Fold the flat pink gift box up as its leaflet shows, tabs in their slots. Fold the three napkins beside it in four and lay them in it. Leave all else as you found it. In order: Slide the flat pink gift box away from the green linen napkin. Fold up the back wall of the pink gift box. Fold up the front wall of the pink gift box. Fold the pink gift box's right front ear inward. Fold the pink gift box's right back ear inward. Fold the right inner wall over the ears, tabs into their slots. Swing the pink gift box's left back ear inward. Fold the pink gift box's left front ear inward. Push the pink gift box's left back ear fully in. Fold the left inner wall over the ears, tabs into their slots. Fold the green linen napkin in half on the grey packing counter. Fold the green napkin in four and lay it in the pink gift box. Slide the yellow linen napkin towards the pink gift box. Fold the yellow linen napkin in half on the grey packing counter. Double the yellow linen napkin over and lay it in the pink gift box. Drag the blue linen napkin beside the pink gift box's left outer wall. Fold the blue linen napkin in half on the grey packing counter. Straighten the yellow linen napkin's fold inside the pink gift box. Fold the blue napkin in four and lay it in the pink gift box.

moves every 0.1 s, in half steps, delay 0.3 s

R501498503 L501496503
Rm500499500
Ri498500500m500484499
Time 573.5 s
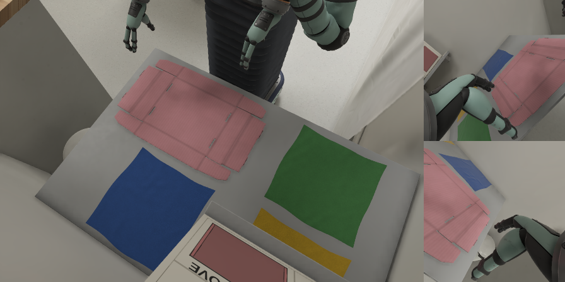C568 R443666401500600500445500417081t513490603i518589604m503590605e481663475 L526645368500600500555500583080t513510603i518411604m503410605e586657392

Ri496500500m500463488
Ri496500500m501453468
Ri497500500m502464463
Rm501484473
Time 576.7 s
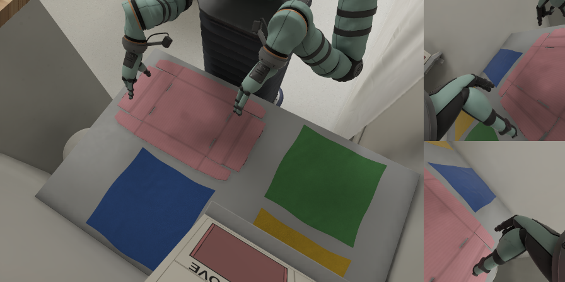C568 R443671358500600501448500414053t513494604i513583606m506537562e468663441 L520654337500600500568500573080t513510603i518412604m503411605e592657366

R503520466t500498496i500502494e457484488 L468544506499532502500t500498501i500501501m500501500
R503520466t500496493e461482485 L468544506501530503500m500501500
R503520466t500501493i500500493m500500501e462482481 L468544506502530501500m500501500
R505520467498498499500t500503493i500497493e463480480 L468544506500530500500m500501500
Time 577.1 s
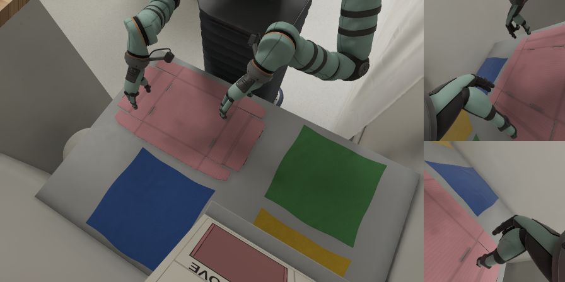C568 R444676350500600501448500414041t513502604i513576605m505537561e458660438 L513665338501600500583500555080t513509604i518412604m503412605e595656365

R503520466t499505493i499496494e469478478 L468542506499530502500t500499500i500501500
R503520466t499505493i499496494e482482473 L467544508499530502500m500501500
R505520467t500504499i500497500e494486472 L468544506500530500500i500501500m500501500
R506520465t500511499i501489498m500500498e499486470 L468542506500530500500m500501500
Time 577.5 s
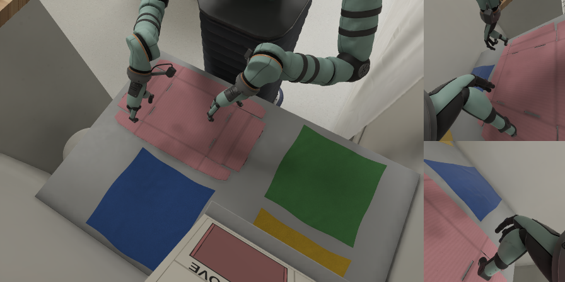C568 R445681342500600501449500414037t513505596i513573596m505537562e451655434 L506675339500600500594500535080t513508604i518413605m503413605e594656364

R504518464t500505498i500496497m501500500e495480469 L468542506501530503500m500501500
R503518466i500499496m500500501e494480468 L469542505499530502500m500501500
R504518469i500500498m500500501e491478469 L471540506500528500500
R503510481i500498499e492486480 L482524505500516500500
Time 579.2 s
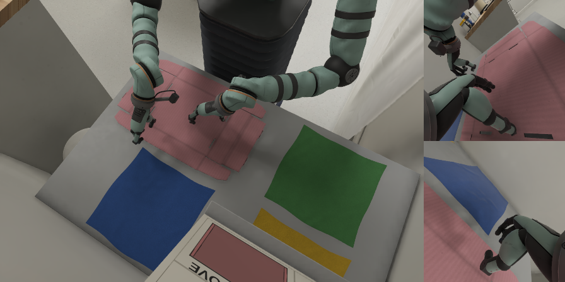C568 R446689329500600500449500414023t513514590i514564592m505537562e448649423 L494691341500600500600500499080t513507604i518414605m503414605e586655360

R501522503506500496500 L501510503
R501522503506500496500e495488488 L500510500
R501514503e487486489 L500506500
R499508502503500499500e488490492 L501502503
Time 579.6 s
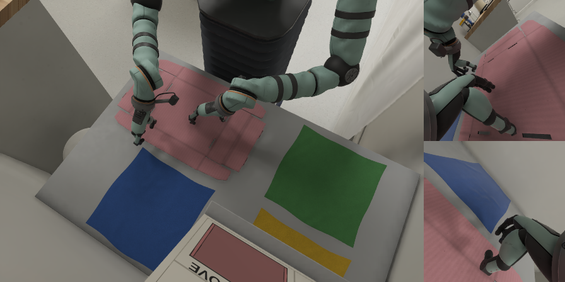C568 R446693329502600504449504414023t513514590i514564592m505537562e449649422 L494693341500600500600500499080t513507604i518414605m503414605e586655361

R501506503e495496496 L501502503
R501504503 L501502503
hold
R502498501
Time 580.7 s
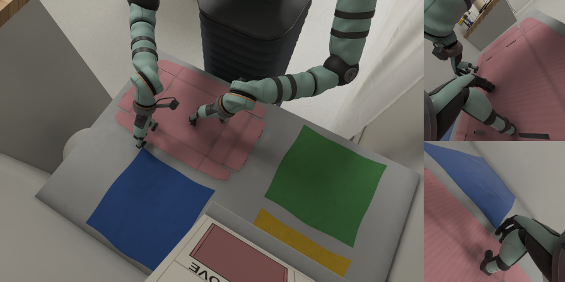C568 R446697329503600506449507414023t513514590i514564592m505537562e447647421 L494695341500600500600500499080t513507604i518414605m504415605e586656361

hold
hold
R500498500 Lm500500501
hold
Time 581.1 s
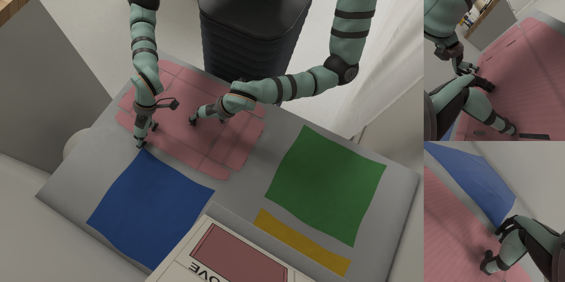C568 R446698329503600506449507414023t513514590i514564592m505537562e447647421 L494695341499600500600501499080t513507604i518414605m504415605e586656361

hold
R501498503
hold
R503498504 Lm499500501
R502498505
R504498506
R504498506
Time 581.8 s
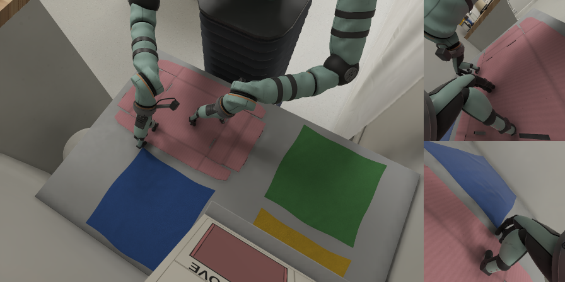C568 R447698329503600506449507414023t513514590i514564592m505537562e447647421 L494695341499600499600501499080t513507604i518414605m504415605e587656361

R504498506
R501498507
Ri500498499
hold
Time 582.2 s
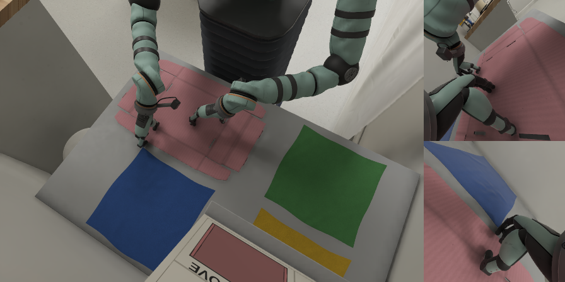C568 R447698330503600506449507414024t513514590i514565592m505537562e447648422 L494695341499600500600501499079t513507604i518414605m503415605e587656361

Ri499496499
R501498503
Ri500496499
Ri500496499
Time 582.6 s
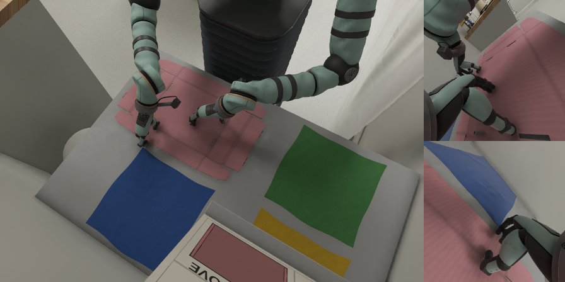C568 R447698331503600506449507414025t513514590i513566591m505537562e447648422 L494695341499600500600501499079t513507604i518414605m503415605e587656361

R502498505i500495499
R504498506
hold
R503494504i500494499 Lm499499500
R503490504 Lm499498500
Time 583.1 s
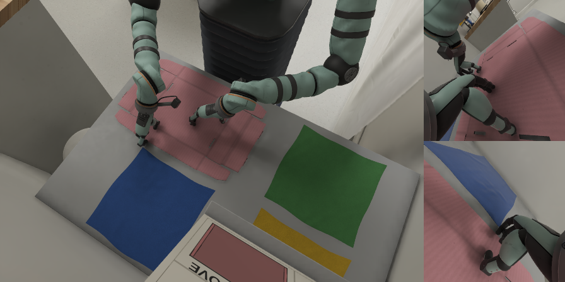C568 R447698331503600506449507414025t513514590i513566591m505537562e447648423 L494695341499600500600501499079t513507604i518414605m504416605e587656361

R503488504 L502504501
R501488503i500502500
R499486502
R499486502
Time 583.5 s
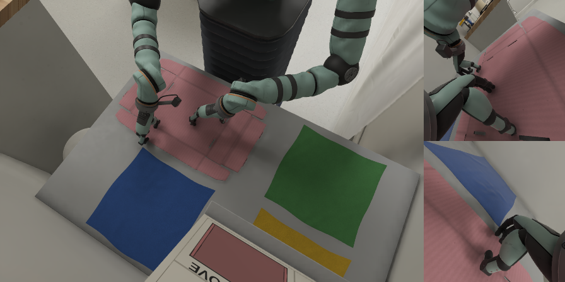C568 R448697332503600506449507414022t513514590i514561591m505537562e447648423 L494695341499600500600501499079t513507604i518414605m504415605e587656361

hold
R501496503 Lm499498501
hold
hold
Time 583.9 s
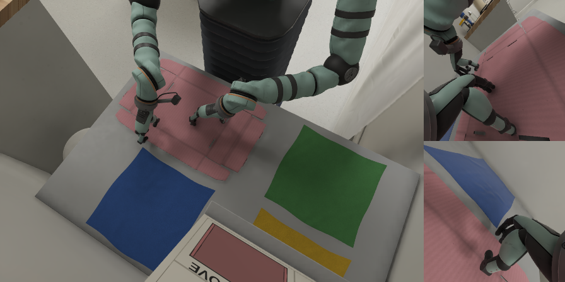C568 R448695332503600506449507414023t513514590i514563591m505537562e447648423 L494695341499600500600501499079t513507604i518414605m504415605e587656361

R488492505 L490504506
R475484510 L480504513
R466482515 L473504518
R461482516i499501501 L470504521m501496500
R458486517 L466504524
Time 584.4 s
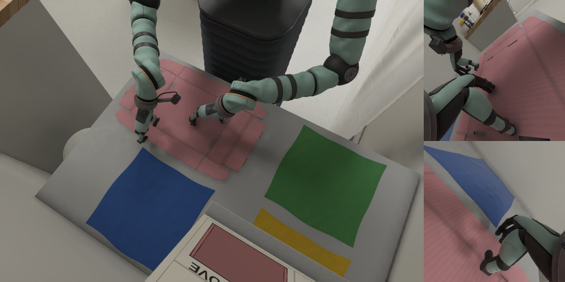C568 R446694333503600506449507414023t513514590i514563591m505537562e445648424 L493695342499600499600501499079t513507604i518414605m502416606e585656362

R456492521501500498500t500499500i500501500 L464504524m502495500
R451496523504500497500i500501500 L461504525
R448498524506500496500i500501500e470486512 L460504527
R447498525507500495500t500499500i500501500 L457504528m502496500
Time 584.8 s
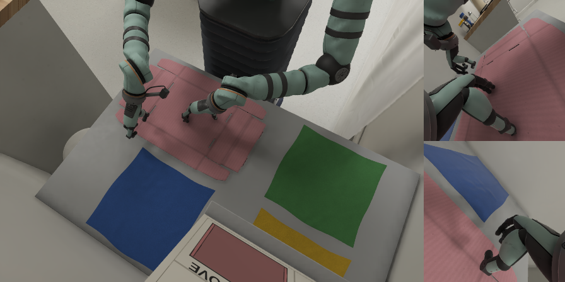C568 R438691336504600506449507414024t513514590i513564592m505537562e441648428 L486695346499600499600501499079t513507604i518414605m502416605e579657363

R447496527507500495500t500499500i500502500 L457504528e460494500
R447498527506500496500t500499500 L457504528e461486488
R447498527506500496500t500498500 L457504528e462482481
R447496527508500497500 L459502529e461482481
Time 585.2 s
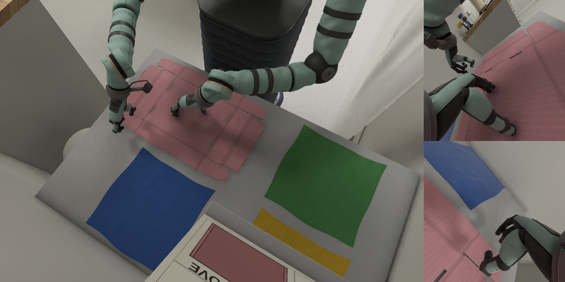C568 R426691341507599511450513415025t513513590i513565591m505537562e434645432 L477695351499600500600501499080t513507604i518414605m503413605e570656364

R448496528508500497500i500501500 L463502526m501500501e461482485
R451496527505500498500 L464504524m501501501e460486496
R454498526505500498500 L464504524m500501501
R458498526506500496500 L467504522m500501501
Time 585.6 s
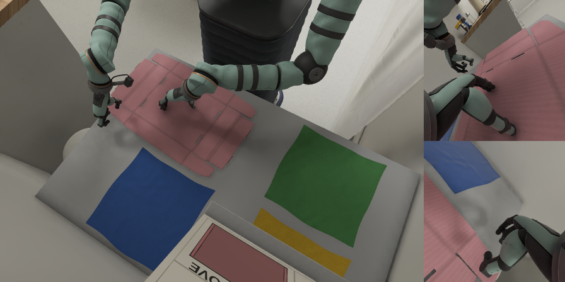C568 R414691348510598516450519415028t513512590i513567591m505537562e429642434 L467696357499600499600501499080t513507604i518414605m504412605e563653360

R462496524t499499500i499501500 L471504519m500501501
R465498521504500497500 L476504517m500501501
R472498517i500501500 L480504514m500501501
R486496511503500499500 L488504510
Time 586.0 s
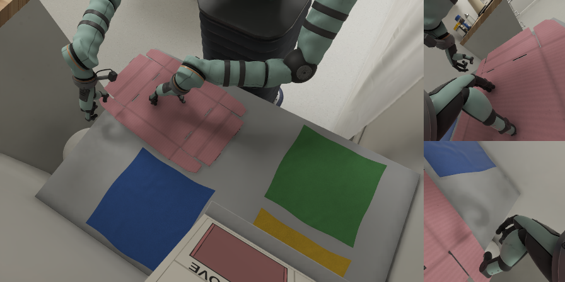C568 R404691353512597520451524416028t513511590i513567591m505537562e426639437 L459695362499600499600501499080t513507604i518414605m504413605e555651362

hold
hold
hold
hold
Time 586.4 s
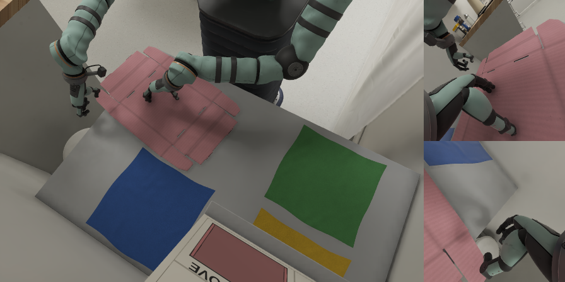C568 R399691356513597522451526417029t513510591i513568591m505537562e424638437 L455695364499600499600501499079t513507604i518414605m503416605e552651363

L507488495m501499500
L515474487m501498500
L520476483499494497500
L524488478498486499500e518498486
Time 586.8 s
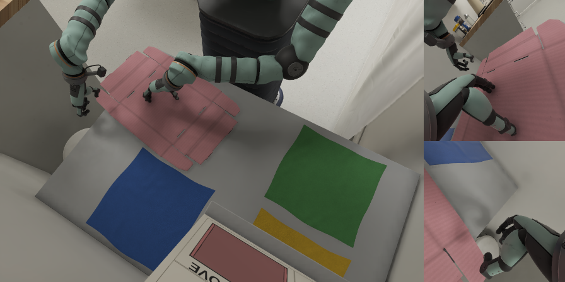C568 R399691356513597522451526417030t513510591i513568591m505537562e424638437 L456695364499600499600501499080t513507604i518414605m503415606e553651363

L529494477498480499500e524500487
L533494474498478499500t500501500i500499500e526502488
R502498501 L536496471498478499500e529506492
L540496468496476498500i500499500m500499500e530510499
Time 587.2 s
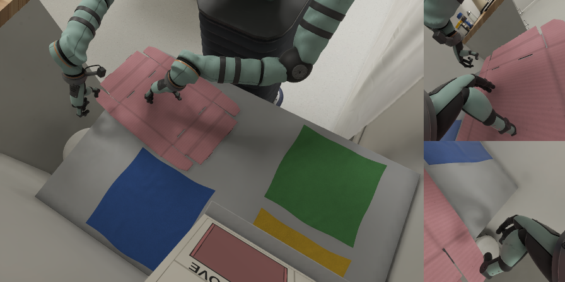C568 R399691356513597522451526417030t513510591i513568591m505537562e424638437 L460692359500600499600500506080t513507604i518414605m504414605e557651360

L544496466496474498500
L547496463496474498500t500501500
L551496460496472498500
L552498461496472498500i500499500m500499500
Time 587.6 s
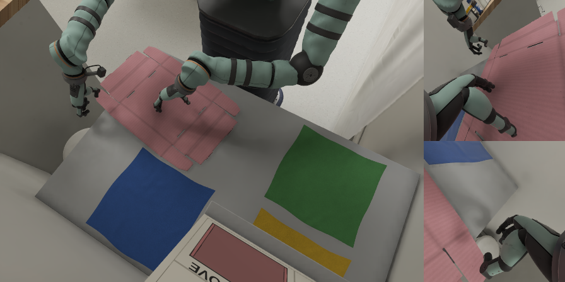C568 R399691356513597522451526417030t513510591i513568591m505537562e424638437 L468691353501600497597499524080t513508604i518413605m504413605e564653360

L555498460496472500500
L557496457496472500500t500501500m500498500
L555496456496474498500
L554498458496474498500i500498500
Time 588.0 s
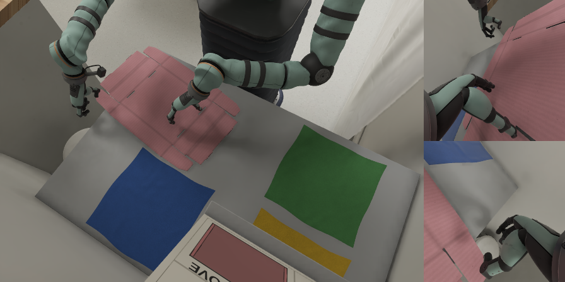C568 R399691356513597522451526417030t513510591i513568591m505537562e424638437 L479691344503600495590499544080t513509604i518413605m504413606e573656362

L553498459496474498500
L551498460496474498500t500501500e525502503
R502496501 L549498464496476498500e524500501
L546498465496478498500i500499500
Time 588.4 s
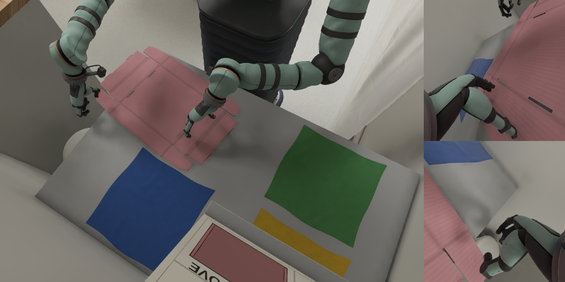C568 R399691356513597522451526417030t513510591i513568591m505537562e424638437 L491691334505600494579500562080t513510604i518412605m504411606e581657364

L546504465496480498500
L544510466497482496500
L528518478497488496500
L512524490498494499500
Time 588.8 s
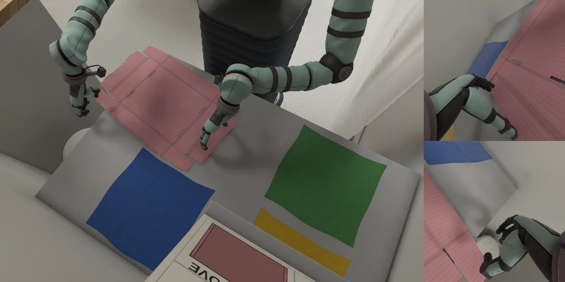C568 R399691356513597522451526417030t513510591i513568591m505537562e424638437 L502691325507599493566501575080t513510603i518411604m504411606e586657365

L503516499
hold
hold
L502498501
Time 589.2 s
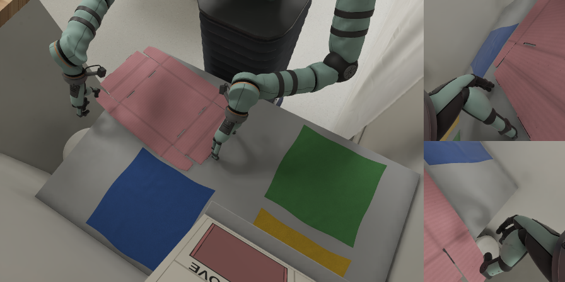C568 R399691356513597522451526417030t513510591i513568591m505537562e424638437 L507696321509599492560501580080t513511603i518411604m504411606e588658365

L501498503
L496498507
L489496513
L486496520500496500500
L487498527500494500500
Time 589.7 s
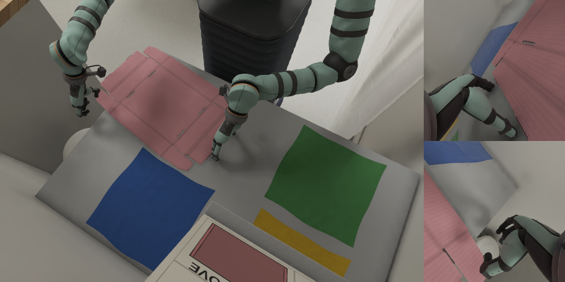C568 R399691356513597522451526417030t513510591i513568591m505537562e424638437 L506696321509599492560501580080t513511603i518411604m504411606e587658366

L488498530500494500500
L486498529498494499500
L486498529500494500500
L487498527500494500500t501500500e483504512
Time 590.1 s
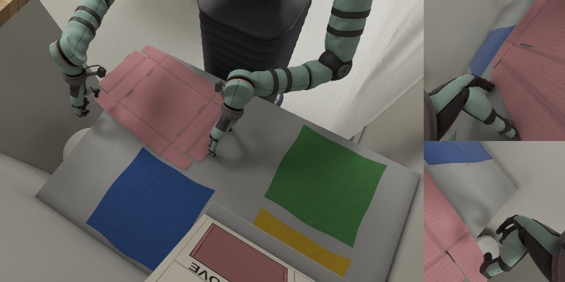C568 R399691356513597522451526417030t513510591i513568591m505537562e424638437 L503696326509599492558501582080t512511603i518411604m504411606e584660370

L487498527500494500500
L487498527500494500500
L487498527500496500500e483502507
L485496526500494500500e486498493
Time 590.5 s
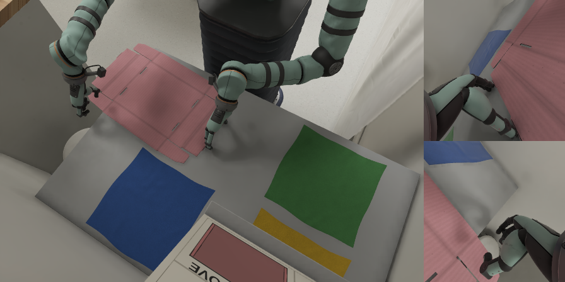C568 R399691356513597522451526417030t513510591i513568591m505537562e424638437 L500696332510599492554501584080t512511603i518411604m504411606e580661373

L485498526500494500500e486496488
L485498526500494500500e485496490
L485498526500494500500e483498503
L486496524500496500500
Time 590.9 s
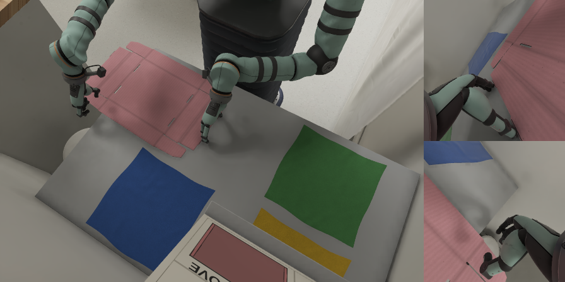C568 R399691356513597522451526417030t513510591i513568591m505537562e424638437 L496696338510599493550501587080t513511603i518411604m504411606e576661374

L492496516
L499498506500498500500
hold
hold
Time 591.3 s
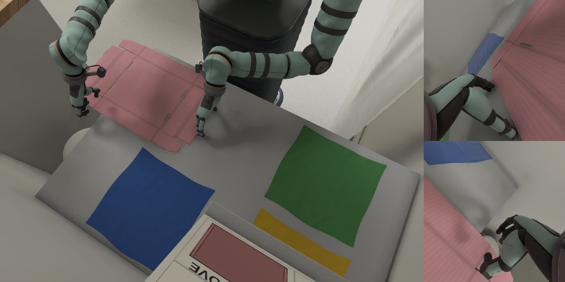C568 R399691356513597522451526417030t513510591i513568591m505537562e424638437 L493696343511599493547501588080t513511603i518411604m504411606e573662375

hold
hold
L503498499
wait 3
R502498501 L501482503499502502500
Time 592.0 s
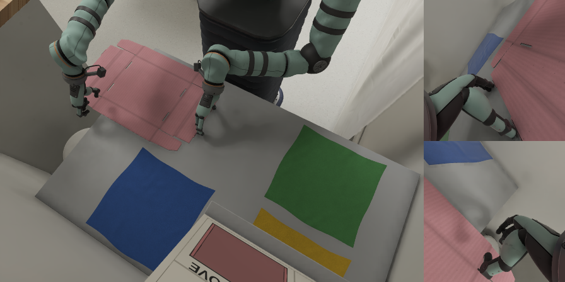C568 R399691356513597522451526417030t513510591i513568591m505537562e424638437 L493696343511599493546501589080t513511603i518411604m504411606e573662375

R504500502 L498468504499504502500
R504500502 L495474506502510501500
R504500502 L492486507502516501500t500499500i500501500
R504502502503500499500 L489492508502520501500
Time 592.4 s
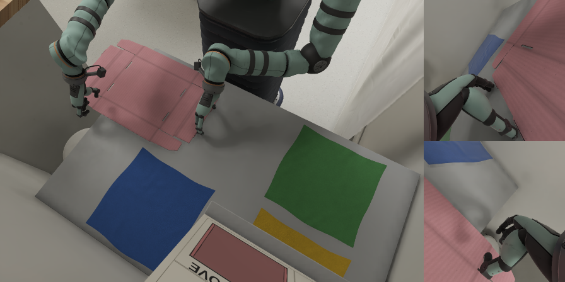C568 R399692356513597522451526417030t513510591i513568591m505537562e424638437 L492693343510599493548501588080t513511603i518411604m504411606e573662376

R504504502 L487494509502522501500
R501502503 L482496514504524502500e502488470
R503502504 L477494515504526502500t500499501m500501500
R503504504503500499500 L473494518504528502500
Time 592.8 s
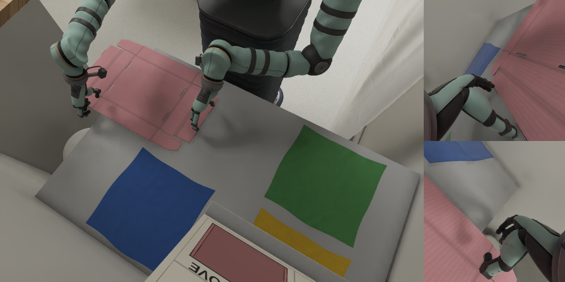C568 R399693356514596524451527417030t513510591i513568591m505537562e425638436 L489691345509599493560500580080t513510603i518412604m504411606e573661372

R503504504 L470494521504530502500i500501501
R504504502 L466494524504530502500
R504504502501500498500 L464496524504530502500m500501500
R503504504503500499500 L458496526505530504500
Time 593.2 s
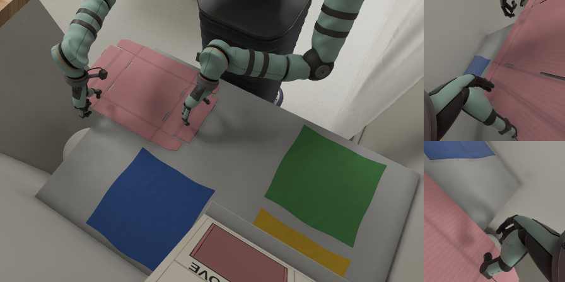C568 R400694357514596525451529417030t513510591i513568591m505537562e425638436 L483691349507600494576499565080t513509604i518412604m504412606e572658366

R503504504503500499500 L455494527505530504500t500499500i500501500
R504504502 L455494529504530502500m500501500
R504504502501500498500 L454496531504530502500i500501500
R504504502503500499500 L454496531504530502500
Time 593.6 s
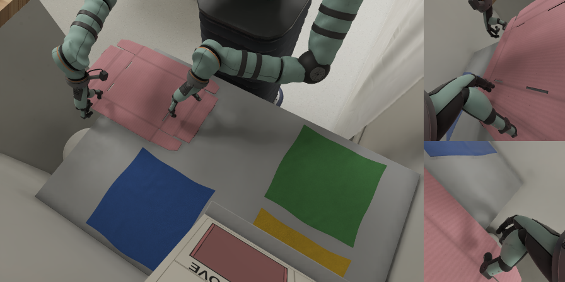C568 R400696357515595526452530418030t513510591i513568591m505537562e426639436 L473690354504600495589499546080t513508604i518413605m504412605e566655362

R504502502 L455496529504528502500m500501500
R505502503 L455496527505526503500e461476485
R505504503501500498500 L457496528505526504500t500499501m500501500e460474487
R504502502503500499500 L461496525503526504500
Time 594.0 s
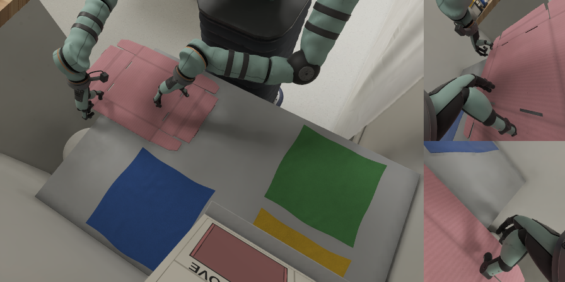C568 R400698358516595527452532418030t513510591i513568591m505537562e426639435 L462690361502600497597498525080t513508604i518414605m504413605e557650359

R502500501 L461498525504524502500
R504502502 L461506525502518501500
R504502502501500498500 L463514526501512503500
R503500504 L475524519501508503500
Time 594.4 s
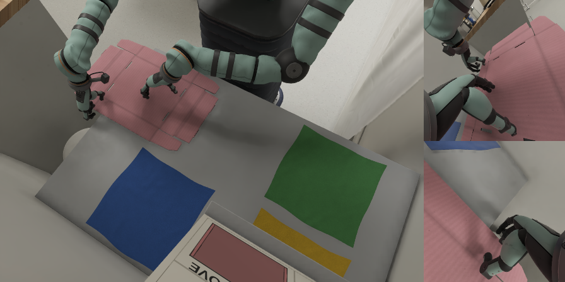C568 R400699358517594529452533419030t513510591i513568591m505537562e426639434 L453690367501600499600499506080t513507604i518414605m504414605e549645358

R501498503 L489528508500504500500
R502498501 L499516502
hold
hold
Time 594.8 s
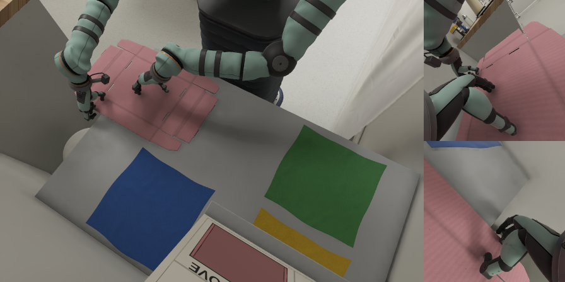C568 R400700358518594529452534419030t513510591i513568591m505537562e427639434 L446695371500600500600500499079t513507604i518414605m504415605e542643361

Lt499500500
R504498502
R508498511 Lm500499501
R511496519
R512494521
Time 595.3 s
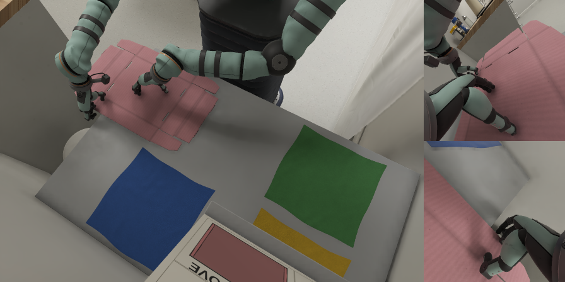C568 R401700358517594529452534419030t513510591i513568591m505537562e427639434 L446696371499600500600501499079t513507604i518414605m504415605e542643361

R513496520
R508494511
R503486504
R502480501 L504506500m500498501
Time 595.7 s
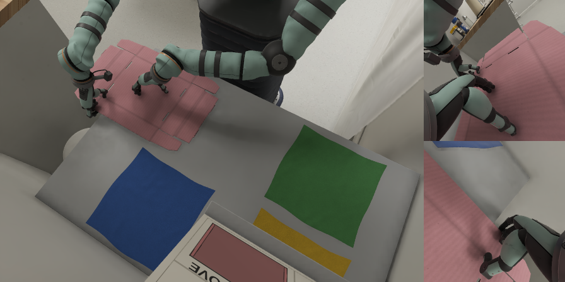C568 R403700362517594529452533419030t513510591i513569592m505537562e426641439 L446695371499600500600501499079t513507604i518414605m503415605e542643361

R502476501i500497499
R503470504
R505468504i500496499
R507468508 Lm499497501
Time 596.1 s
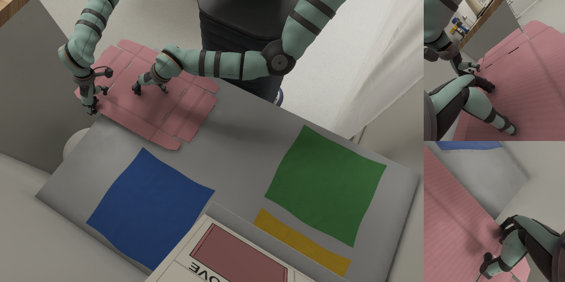C568 R403697363517594529452534419031t513510591i513571592m505537562e425640440 L446695371499600500600501499079t513507604i518414605m504415605e542644361

R508468511i500495499
R511470514i500494498
R513474515i501493498
R514478518i501492497
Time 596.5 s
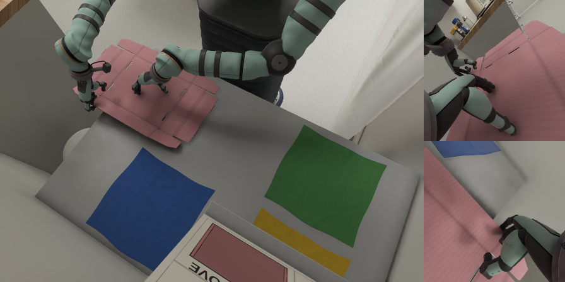C568 R404692364518594529452534419031t513510591i512572592m505537562e424640443 L446695371498600500600502499079t513507604i518414605m504415605e542644361

R514480520i501491497
R516482521 Lm498496501
R518486522i501491497
R518492522
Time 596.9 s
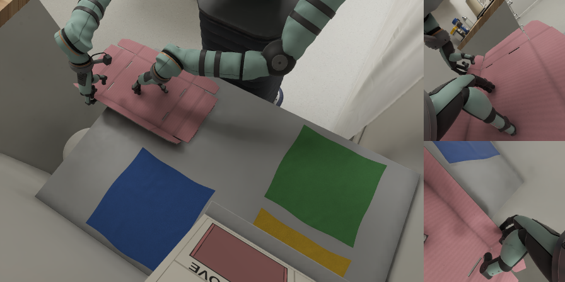C568 R406688368518594529452534419031t513510591i512571592m505537562e423640447 L446695371498600500600502498079t513507604i518414605m504415605e542644361

R516496521
R514500518
R512502517
R510502516i500494499 Lm498498500
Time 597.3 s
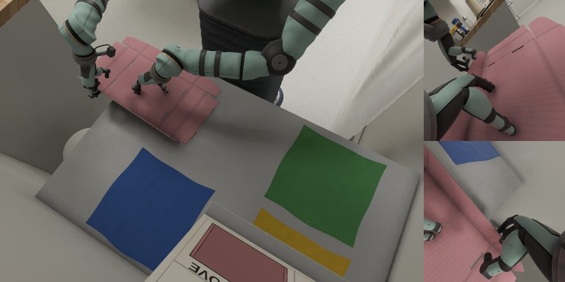C568 R409686372517594529452534419029t513510591i513568590m505537562e423641453 L446695371498600500600502498080t512507604i518414605m504414605e542644361

R509502513i500495500
R507504508 Lm497499500
Ri500496501 Lm497500501
hold
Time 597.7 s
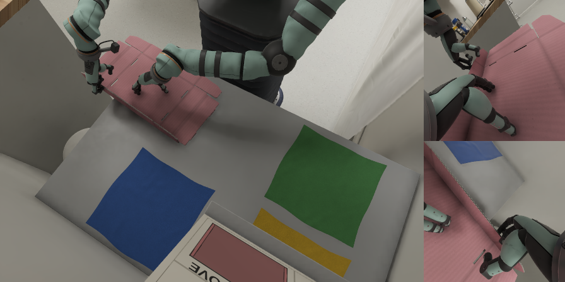C568 R411687375517594529452533419029t513510591i513567590m505537562e423641456 L446695371498600500600502498080t512507604i518414605m504413605e542644361

R503502504i500497501 Lt501499500
Lm498500501
Ri500498501 L504510497m498501501
R505502504 L504514497
